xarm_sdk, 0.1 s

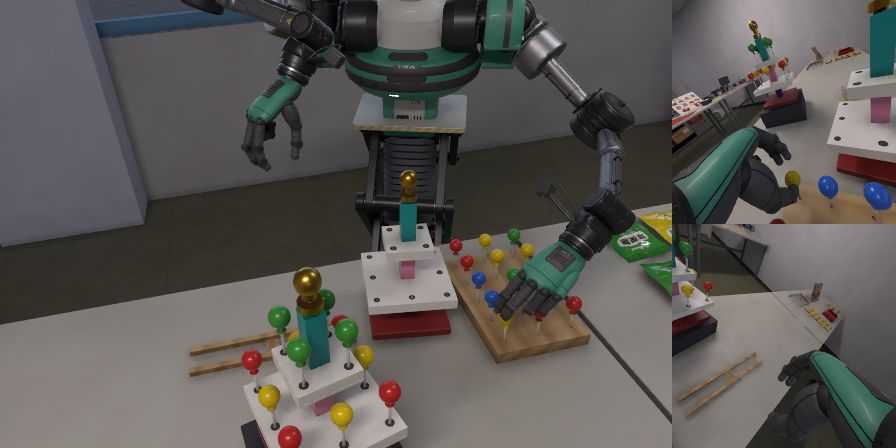R 506 -189 323, 6 6 -100, 70 -71 0, 45, tips 15 17 125, 23 77 125, 7 77 125, -10 41 66, -22 39 59. L 603 229 110, 4 -40 -92, -83 49 -25, 35, tips 15 -22 125, 24 -71 126, 6 -72 125, -10 -40 66, -22 -39 59. Base. Camera 1322 111 754, -80 -20 -56, -21 98 -6
right.set_servo_cartesian([506.4, -188.5, 323.1, 179.9, -5.0, 44.5])
right.set_gripper_position(400)
right.move_thumb(14.9, 16.9, 124.5)
right.move_index(23.3, 76.8, 125.4)
right.move_middle(6.7, 77.3, 125.0)
right.move_ring(-10.1, 40.6, 65.6)
right.move_little(-21.7, 39.3, 59.4)
left.set_servo_cartesian([603.0, 229.2, 110.1, -164.7, -18.2, -125.6])
left.set_gripper_position(306)
left.move_thumb(14.8, -22.0, 124.7)
left.move_index(23.7, -71.3, 125.5)
left.move_middle(5.9, -71.9, 125.2)
left.move_ring(-10.0, -39.8, 65.9)
left.move_little(-21.6, -38.8, 59.4)
base.move(0.0, 0.0, 0.0)

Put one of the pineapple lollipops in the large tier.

right.set_servo_cartesian([506.5, -188.4, 323.0, 179.9, -5.0, 44.5])
right.set_gripper_position(399)
right.move_thumb(14.8, 16.7, 124.5)
right.move_index(23.6, 76.4, 125.6)
right.move_middle(6.7, 77.3, 124.9)
right.move_ring(-10.2, 40.5, 65.4)
right.move_little(-21.2, 39.3, 59.1)
left.set_servo_cartesian([603.7, 228.8, 95.2, -164.7, -18.2, -125.3])
left.set_gripper_position(232)
left.move_thumb(14.8, -26.8, 124.6)
left.move_index(23.8, -66.1, 125.5)
left.move_middle(5.9, -67.1, 125.2)
left.move_ring(-10.0, -39.6, 65.7)
left.move_little(-21.3, -38.7, 59.5)
base.move(0.0, -0.1, 0.0)
